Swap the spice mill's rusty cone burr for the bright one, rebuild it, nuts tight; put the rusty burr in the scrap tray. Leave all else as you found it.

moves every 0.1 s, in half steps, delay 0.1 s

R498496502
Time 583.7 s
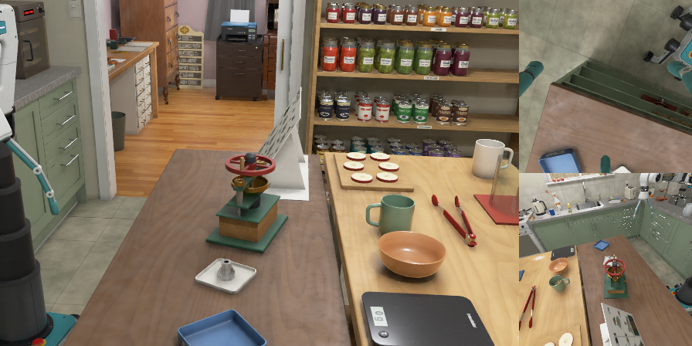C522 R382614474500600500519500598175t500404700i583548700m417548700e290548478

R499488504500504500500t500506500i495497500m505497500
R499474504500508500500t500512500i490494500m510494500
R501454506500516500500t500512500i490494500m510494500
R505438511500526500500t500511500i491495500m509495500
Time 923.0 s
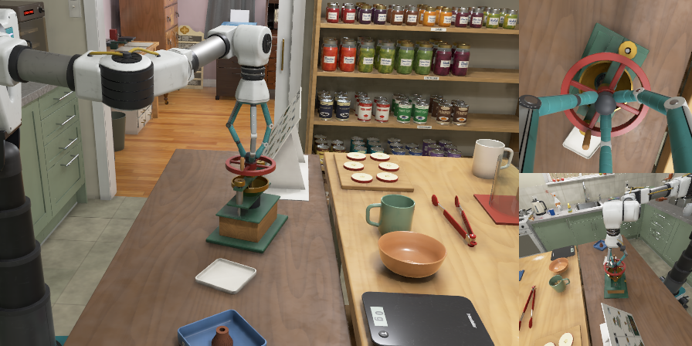C522 R495622586500600500581500441022t500482698i515509699m485509699e433561519

R496496501498648500500
R496496501500648500500
R494496501500624500500t500506498i489496496m510493496
R494496501500580500500t500499500i500500501m501500500
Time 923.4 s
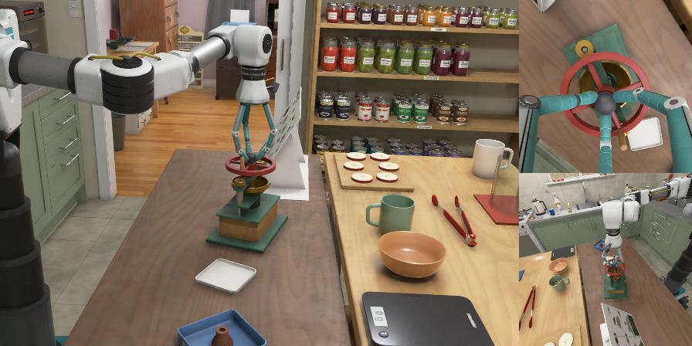C522 R495622586500600500499500400022t500482698i515509699m485509699e433563519

Ri501501500m499501500
Rt500499500i501501500m498501500
R497498503500504500500t500499500i501502499m498501500
Rt500498500m498501500
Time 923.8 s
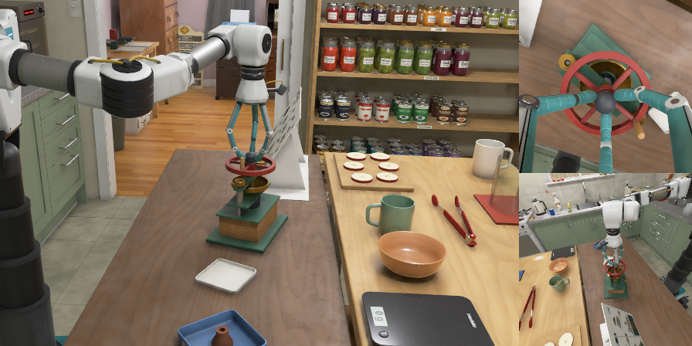C522 R495622586500600500483500401027t500480698i518510699m483510699e433563520

Ri501501500m498501500
Ri502501500m497501500
R498498502500492498500t500499500e502490500
R498498500500452498500t500498501i502501501m498501500
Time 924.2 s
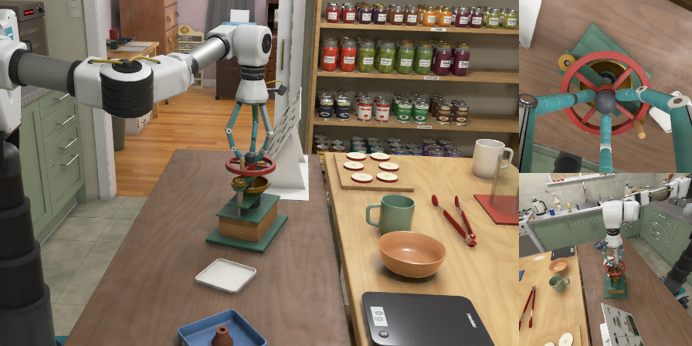C522 R495622586500600500483500401032t500478698i520511699m480511699e433563520

R496496501500404500500
R496496501500370500500
R498496502500356500500
R498498502500352500500e502486500
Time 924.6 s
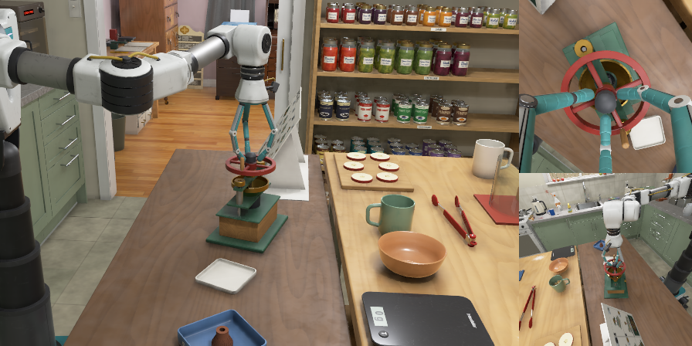C522 R495622586500600500555500416035t500476699i521512700m479512699e433562519

R498498502500352500500
R497496503500352500500
R496498501500352500500
R496498501500350500500e502488500
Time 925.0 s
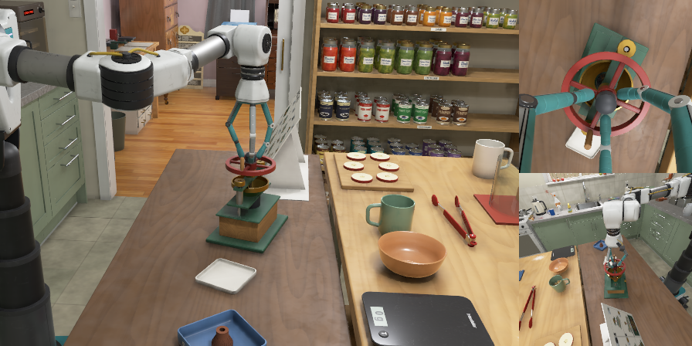C522 R495622586500600500597500477035t500476699i521512700m479512699e433560519

R498498500500350500500
R498496502500350500500
R497498503500352500500
R497498503500352500500e500490498
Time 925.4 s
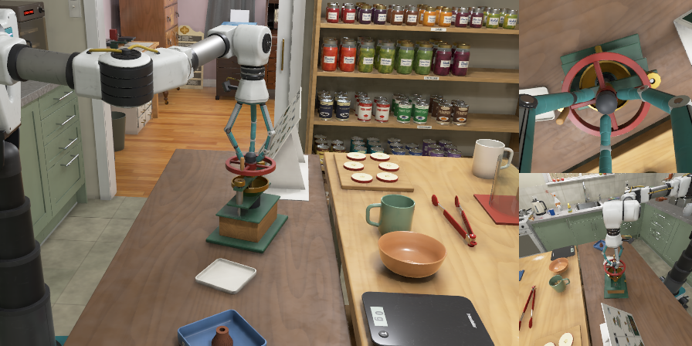C522 R495622586500600500580500560035t500476699i521512700m479512699e433558519

R497498503500350500500
R498496502500350500500
R498498502500350500500
R498498502500352500500e500492500
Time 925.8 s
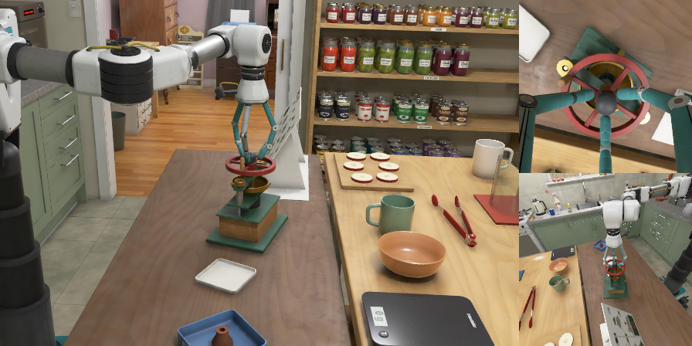C522 R495622586500600500506500600035t500476699i521512700m479512699e433557518

R497498503500352500500
R497496503500352500500
R497496503500350500500
R498498500500350500500e500496500
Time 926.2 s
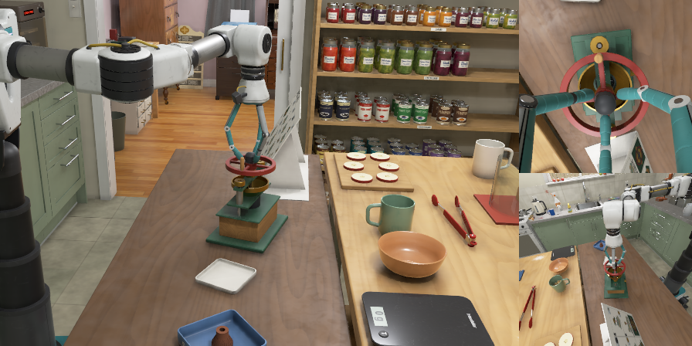C522 R495622586500600500428500569035t500476699i521512700m479512699e433556518

R498498500500350500500t500502500i497498500m502499500
R498498500500352498500t500505500i495497500m504498500
R497498503500352500500i495497500m504498500e500490500
R497498503500350500500t500504500m504498500
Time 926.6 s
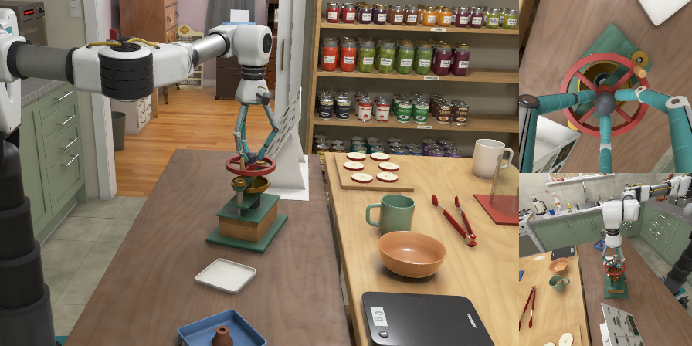C522 R495622586500600500401500489027t500480699i516509700m482510699e433555518

R497496503500358500500t500503499i495497498m504498499
R497496503500402500500t500509497i488493495m512493496
R497496503500458500500t500515495i481487492m518490493
R497496503500532500500t500516495i481486492m518490493
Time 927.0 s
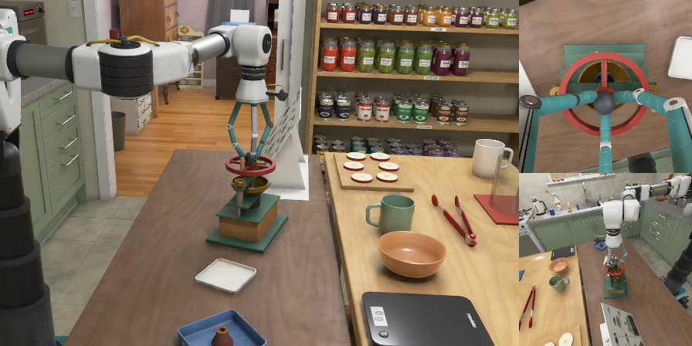C522 R495622586500600500426499433022t500482699i514510699m485509699e433554518

R497496503500592498500t500513496i485488494m514492495e500502500
R497496503500630498500t500510497i488490495m510493496
R498496502500644498500i487491495m509492496
R498496502500648500500t500511496i486490494m510491495e498506500
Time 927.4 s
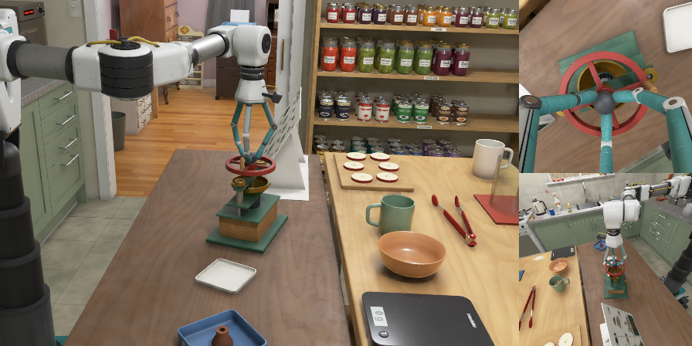C522 R495622586500600500400500499022t500482699i515509699m486510699e433555518

R498496502500648500500
R498496500500650500500t500512496i484489493m512490495
R498496500500650500500t500514496i482488492m514488494e500504500
R498496500500650498500t500515495i481487491m515487493
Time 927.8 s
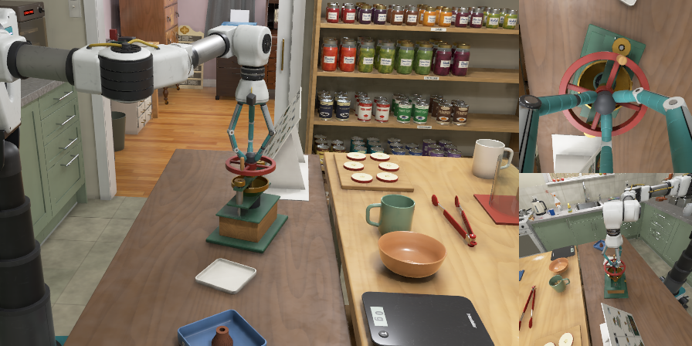C522 R495622586500600500427500569022t500482698i514509699m486510698e433556518

R498496500500650498500i481487492
R498496500500648500500e500504502
R498496500500648500500
R498496500500650500500
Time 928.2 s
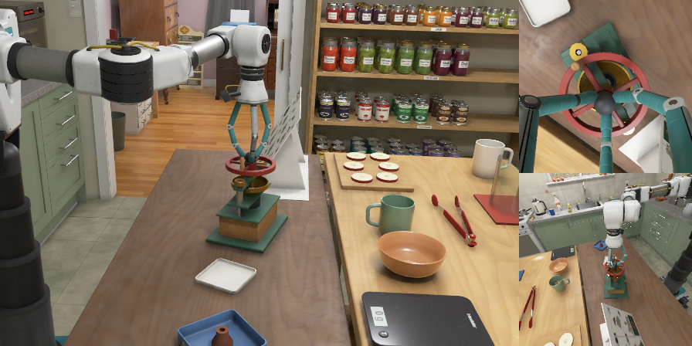C522 R495622587500600500505500600022t500482698i514509699m486510698e433556518

R498496498500650500500
R498496498500650500500e500506502
R496496499500650500500
R496496499500650500500
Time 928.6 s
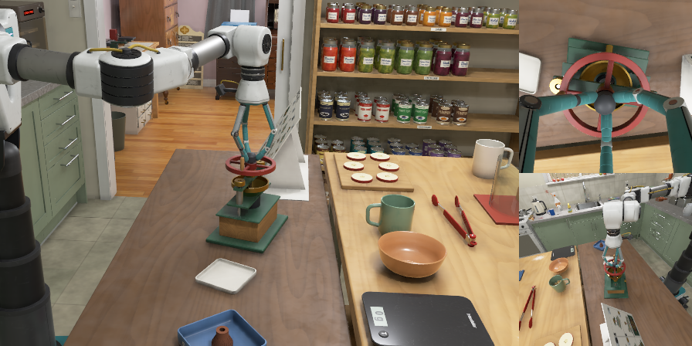C522 R495622587500600500580500560022t500482698i514509699m486510698e433558518

R496496499500650500500
R496496501500648500500e501506506
R496496501498648500500i481486492m514486494
R494496501500648500500
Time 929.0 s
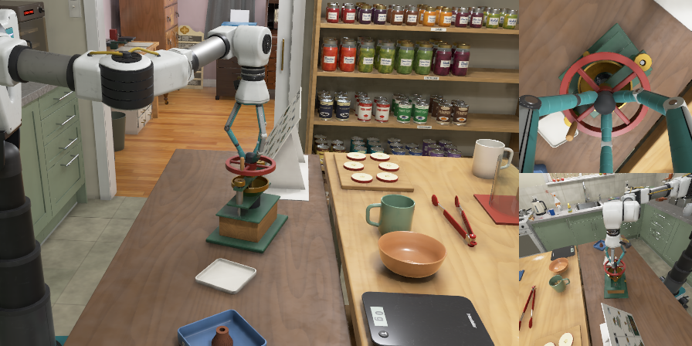C522 R495622586500600500597500478022t500482698i515508699m486509698e433559519

R494496501500650500500
R494496501500650500500e501510506
R494496501500650500500
R495496503500650500500
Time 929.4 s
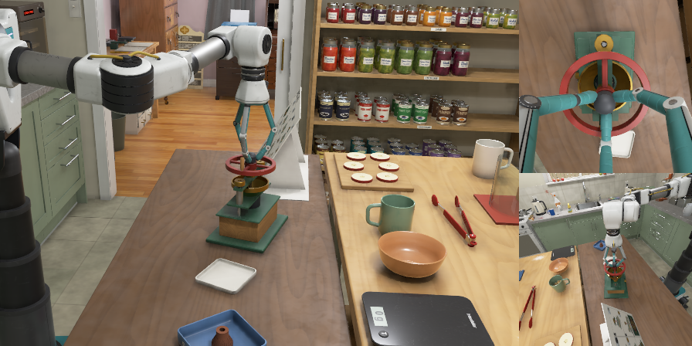C522 R495622586500600500545500411022t500482698i515508699m486509698e433561519

R495496503500642500500t500511496i486490494m510490495e501508506
R497496503500602500500t500504499i495496499m503497499
R497496503500558500500t500499500i501500500m499500500
Rt500499500i501501500m499501500
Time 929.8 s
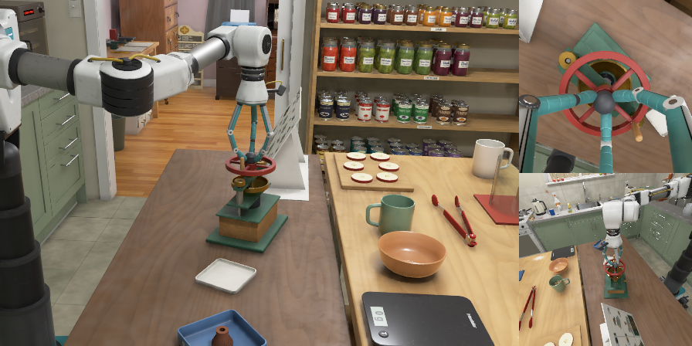C522 R495622586500600500482500402024t500480699i516508700m485510699e433563519

Rt500498500i501501500m498500500
Rt500498500i501501500m498500500
Rt500498500i502501500m498501500
Rt500499500
Ri503502500m498501500
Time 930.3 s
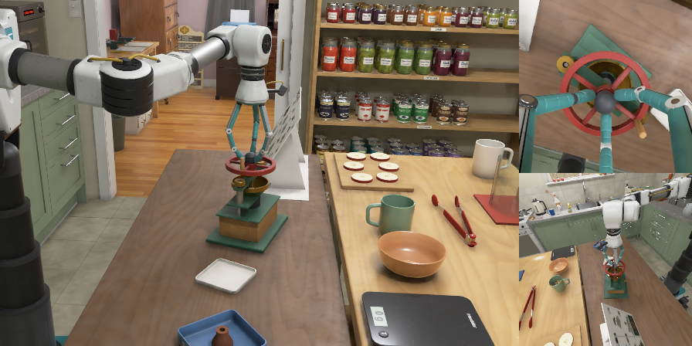C522 R495622586500600500479500402030t500477699i518510700m482511699e433563519

R497498503500474500500t500499501m497501501
R497498503500430500500i502502500
R498496502500388500500t500499500
R498496502500364500500t500499500m499500500e499486496
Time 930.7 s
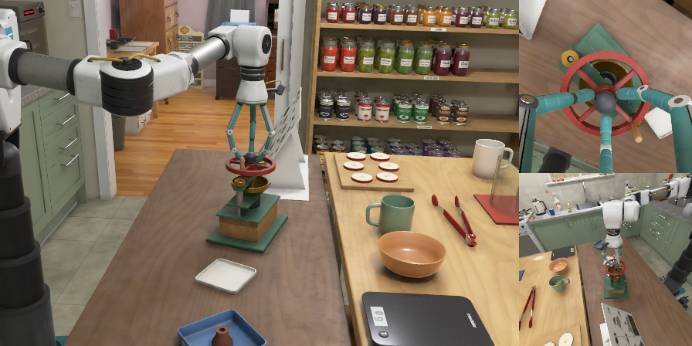C522 R495622586500600500511500401035t500476699i521512700m480512700e433562520

R498496502500356498500
R496498501500354498500
R496498501500354500500
R496498501500354500500e502490500
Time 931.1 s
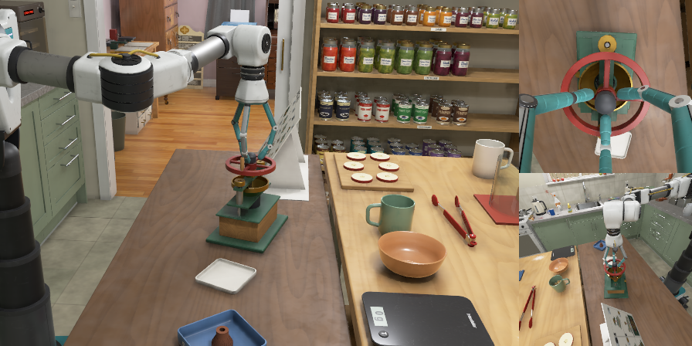C522 R495622586500600500582500442036t500476699i521512700m479512700e433560519

R498498502500354500500
R498498502500354500500
R497498503500352500500e502488502
R498496502500352500500
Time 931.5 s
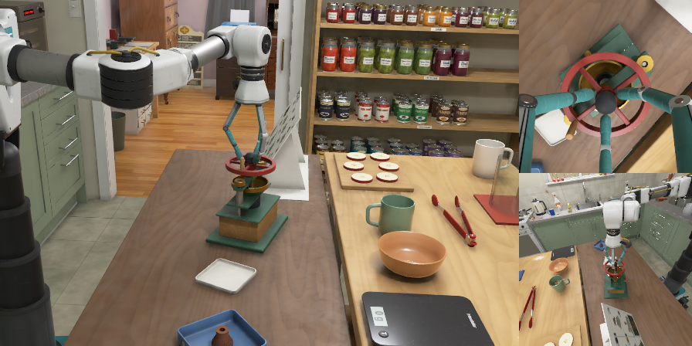C522 R495622586500600500597500524036t500476699i521512700m479512700e433559519

R498496502500352500500
R496496501500354500500
R496498501500354500500e500492498
R497498503500354500500
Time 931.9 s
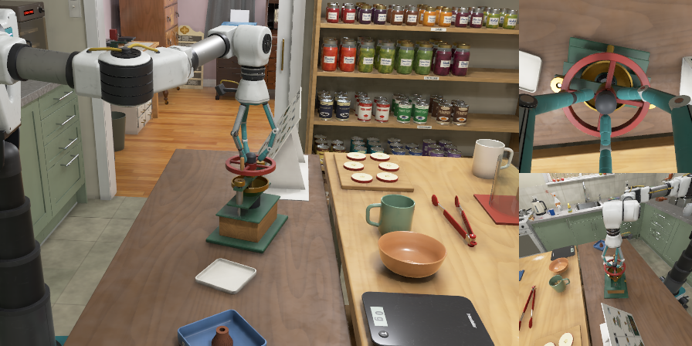C522 R495622586500600500546500589036t500476699i521512700m479512700e433557518

R498498502500354498500
R497498503500354498500
R497496503500354498500t500505500i495497500m505497500e502492502
R497496503498352500500
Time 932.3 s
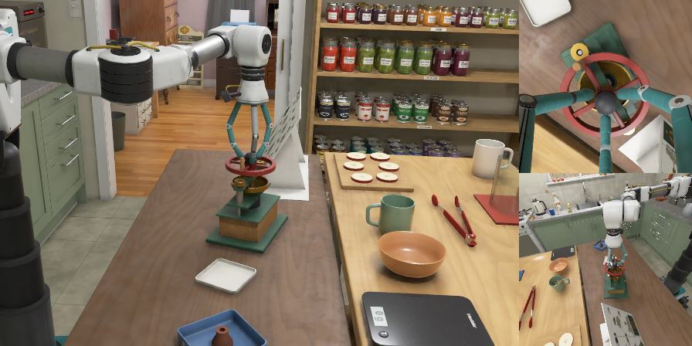C522 R495622586500600500453500588030t500479700i519511700m482511700e433556518

R498496502498352500500t500505500m505497500
R498498502500352500500t500502499i497499499m503498499
R498498500500380500500t500508497i489494496m511494496e500492498
R496498501500428500500t500516494i480488492m520489491
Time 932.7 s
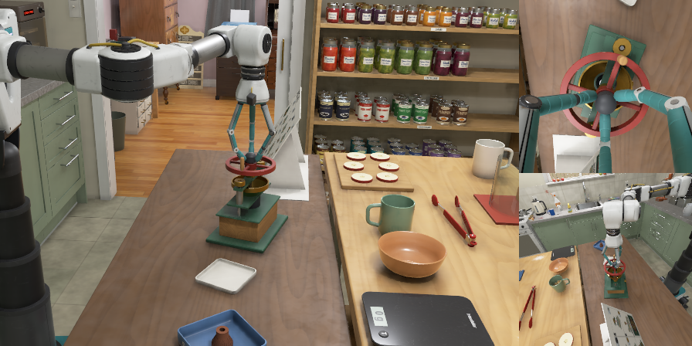C522 R495622586500600500406500535024t500482699i515510699m483508699e433555518

R496498501500494500500t500519494i477484490m526488489
R496498501500560500500t500517494
R496496501500606500500i479484490m526491490
R496496501500628500500
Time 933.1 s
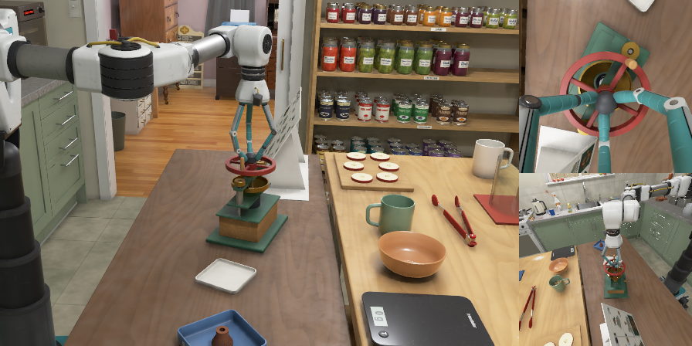C522 R495622586500600500414500551021t500483698i515509699m485507699e433555518

R496496501500636500500i478485490e500508502
R496498501500638500500
R494496501498638500500
R494496501498638500500e498504500
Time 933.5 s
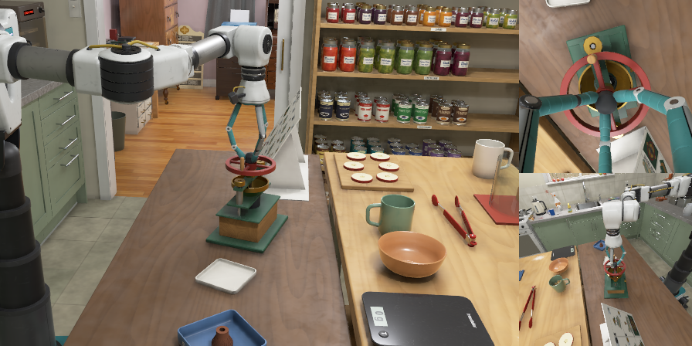C522 R495622586500600500476500597021t500483698i515509699m485508699e433557518

R494496501498638500500
R495496503500638498500
R497496503500638498500e501506504
R497496503500638500500i476485489
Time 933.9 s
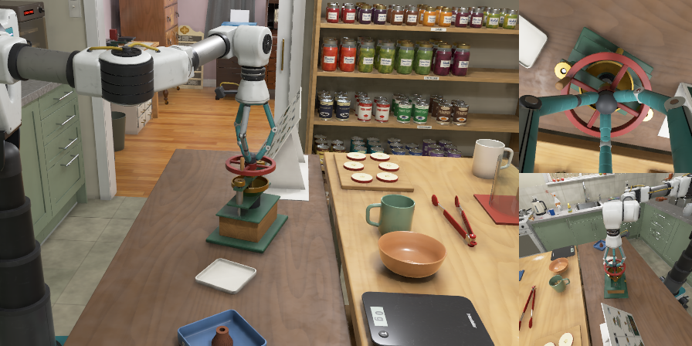C522 R495622586500600500553500585021t500483698i516509699m486508699e433557518

R497496503500638500500
R497498503500638500500e501506504
R497496503500632500500
R497496503500620500500
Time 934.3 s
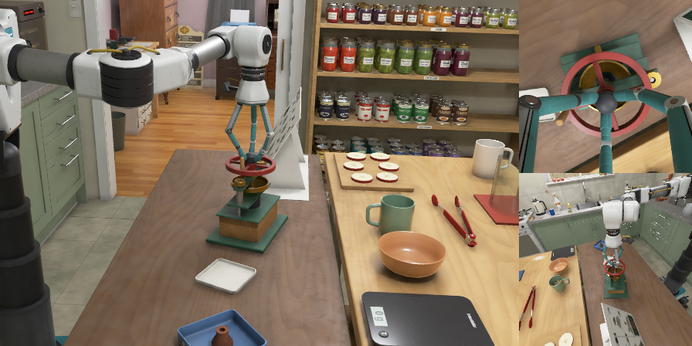C522 R495622586500600500598500521022t500483698i518507699m488510698e433558518

R497496505500610500500i473489490m520487491
R497496507500606498500i471492489m517484491
R499496504500586498500t500510498i477500494m509485495
R498496502500554498500t500511497i477503493m509481494
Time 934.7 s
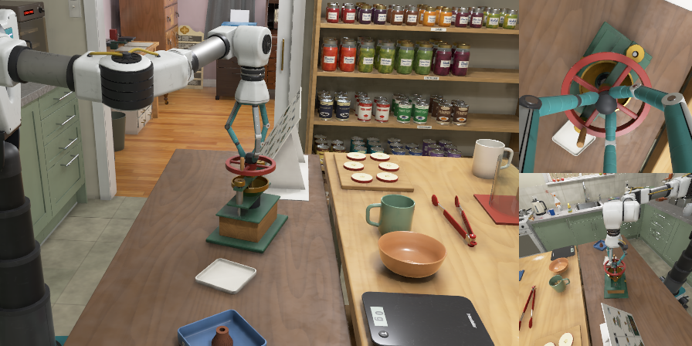C522 R495622586500600500592500461021t500484698i517501698m490515698e433560519

Rt500513496i474504492m511476492
Rt500516494i472504491m514473490
Ri470505490m514471489
Ri470506490m513470489
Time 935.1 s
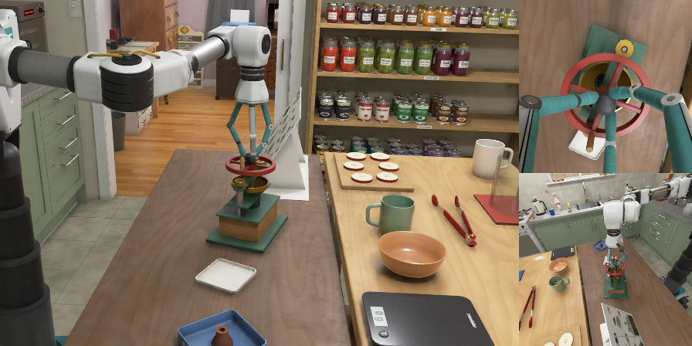C522 R495622587500600500588500452021t500484698i516501698m489514698e433561519

R498496498500506500500i469507490m513469489
R498496498500532500500e500494498
R498496498500556500500t501516495i470507491m513468489
R498496498500552500500
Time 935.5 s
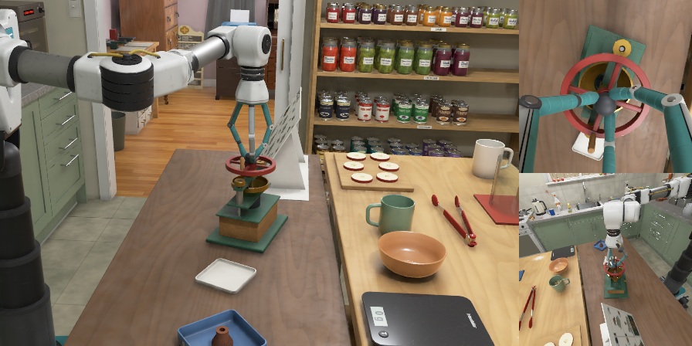C522 R495622587500600500581500441021t500483698i516502698m488514699e433560519

R498496498500532500500
hold
hold
hold
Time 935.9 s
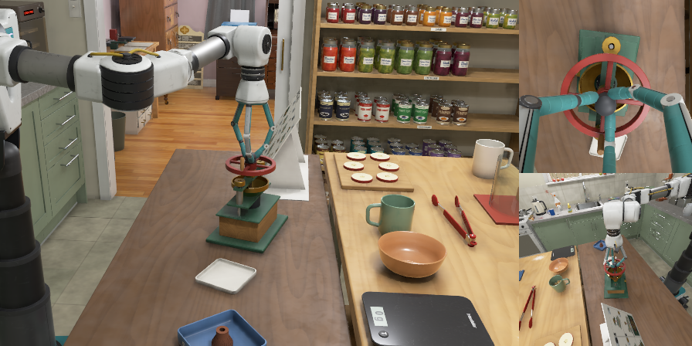C522 R495622587500600500573500431021t500483698i515501698m488514699e433560519

R495496497
Rt500509497i488500496m510488495
R493496495500500500500t500499500i501500500m501500500
R493496495500498500500i502501500m500500501
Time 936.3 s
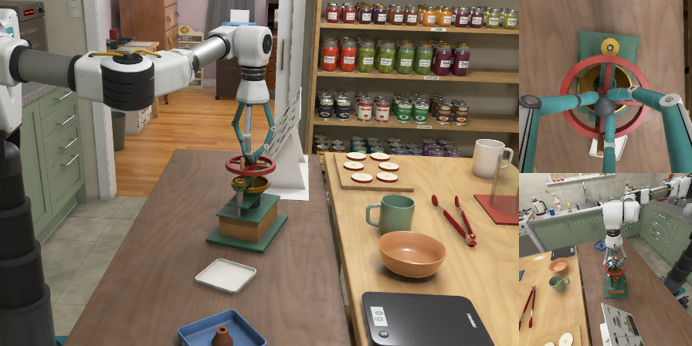C522 R495622587500600500572500431024t500481698i517500698m488516699e433560519

Rt500499500i501502500m498500500
Rt500499500i500503500m498500500
Rt500498500i500503500m497501500
Rt500494500i503509500m495500500
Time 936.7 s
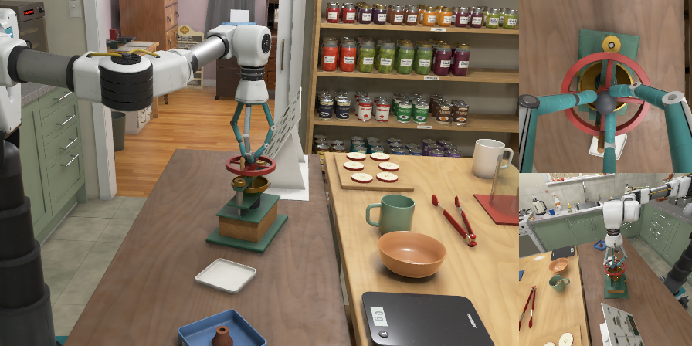C522 R495622586500600500573500431029t500479698i520502698m485516699e433560518

Rt500494501i504510501m494498500
Rt500497501i503510501m495498500
Ri501504501m497498500
Ri499501500
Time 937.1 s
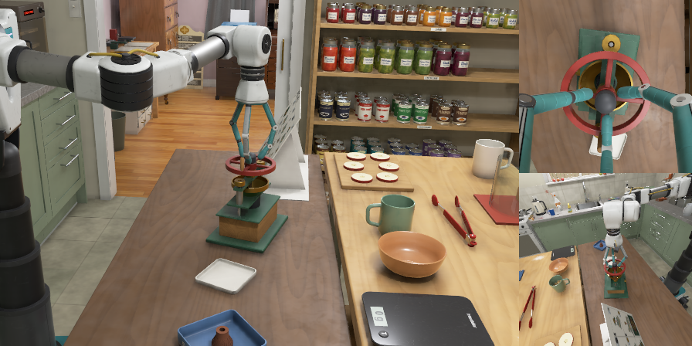C522 R495622586500600500573500431038t500475699i523513699m479513699e433560519

R497498505
Ri499500500
hold
hold
hold
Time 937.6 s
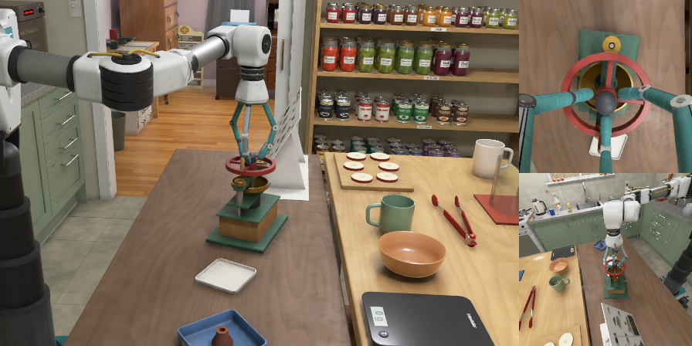C522 R495622587500600500573500431038t500475699i522513699m479513699e433560519

R497498503500504500500
R497498503500508500500t500502500i498499500m501498500
R497498503500508500500t500505500i496498500m503497500
Ri496498500
Rt500505500i496498500m504498500
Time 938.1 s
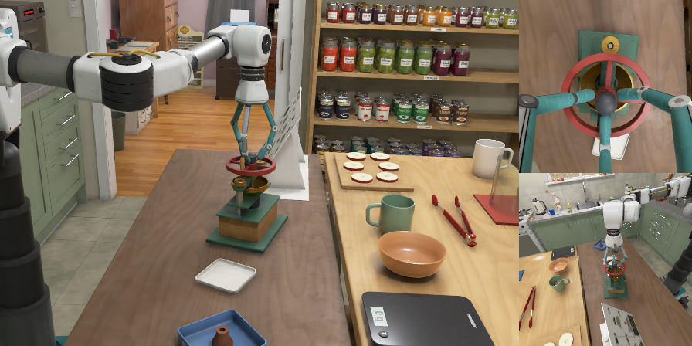C522 R495622587500600500570500429030t500479699i519511699m481511699e433560519

Rt500504500i496498500m504498500
Rt500502499i498498499
Rt500509497i488493496m512493496
Rt500516494i479488491m521488491
Rt500519493i475486489m525486489
hold
R498496500i475485489m525486489
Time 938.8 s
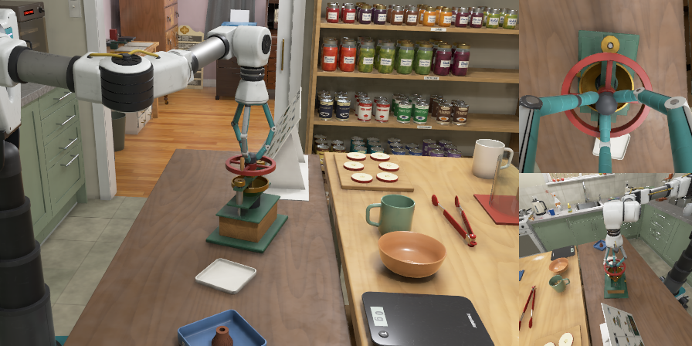C522 R495622587500600500570500429021t500484698i515509698m485508699e433561519

R502496498t500518494
R503496497500502500500
R503496497500510500500
R503496497498520500500t500521492i472486488m527487488
R502496498498526498500
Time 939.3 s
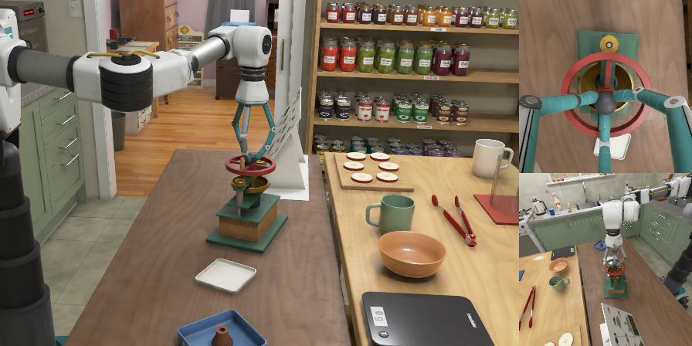C522 R495622586499600500566500424021t500483698i516507698m485508698e433561519

R502496498500528498500m526487489
R502496498500530498500i471488488m525486489
R501496496500530500500
R501496496500530500500i471490488m525484488
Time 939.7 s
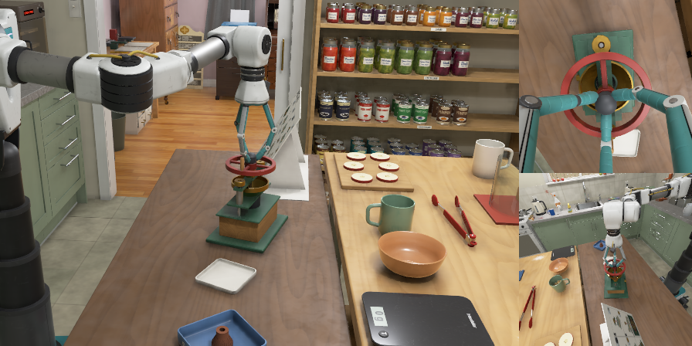C522 R495622586500600500554500416021t500483698i516505698m486510698e433561519

R499496496500530500500
R499496496498530498500i470492488m524481488
R498496498498534498500i470494489m523480489
R498496500498548500500i469495489e501498506
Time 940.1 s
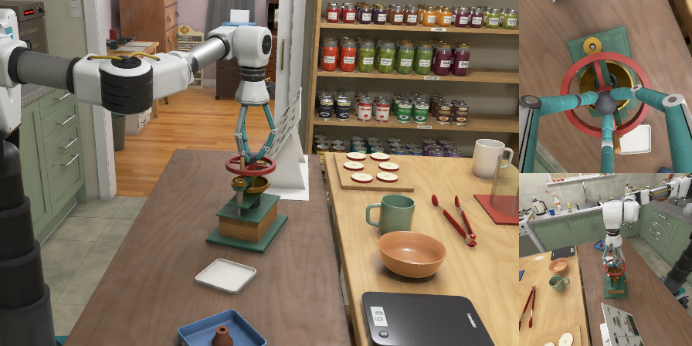C522 R495622586500600500539500408021t500483698i516503698m487511698e433562519

R497494503500562500500i468497488m521478488
R497494503500552500500t500520493i468498488m520475488
Ri467500489m519472488
Ri466503489m518470488
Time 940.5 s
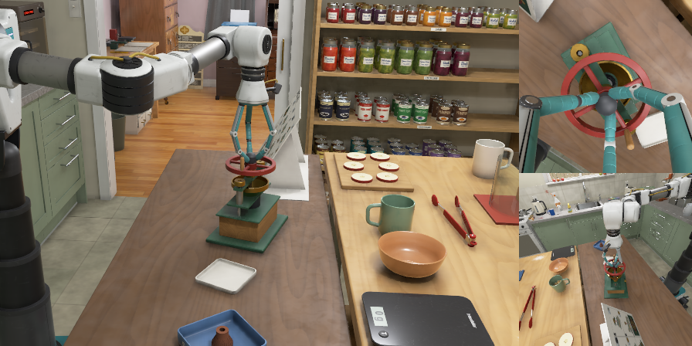C522 R495622587500600500513500401021t500484697i516501698m489514698e433562520

Ri466504488m517468487
Ri466506488m516467487
Ri465507489m516466487
Rt500510497i483500495m511486495
R496496501500500500500t500501500i500499500m501500500
Rt500499500i501501500m499500500
R496496501t500498500i501502500m498500500
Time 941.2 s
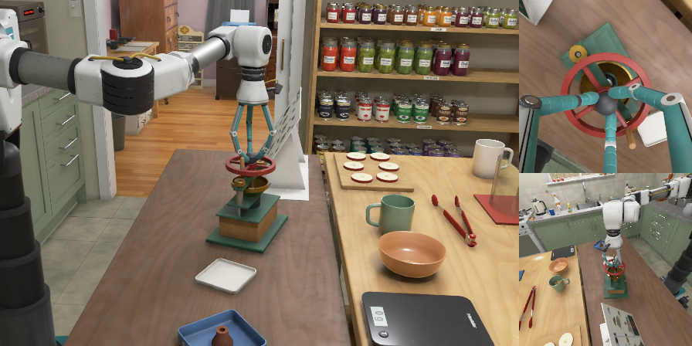C522 R495622587500600500512500401023t500483698i518500698m489516699e433562520

Rt500498500i500502500m497500500
Rt500498500i501502500m497501500
Rt500497500i502503500m497501500
Rt500498500m498501500
